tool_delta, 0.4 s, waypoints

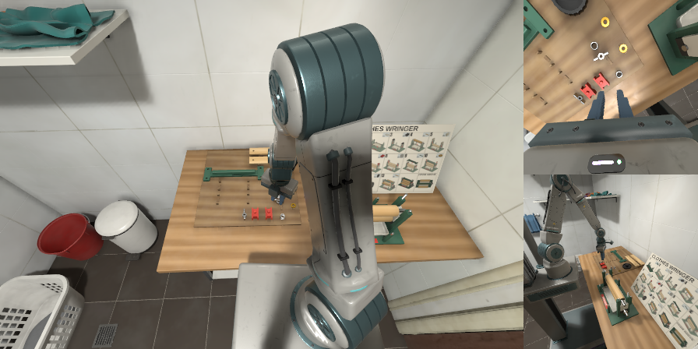R 57 642 395, 0 100 0, 86 0 -51, 22. Base. Camera 1566, 0 78 62, 100 0 0

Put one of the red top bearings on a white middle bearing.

R464424566500500466500 B500500500
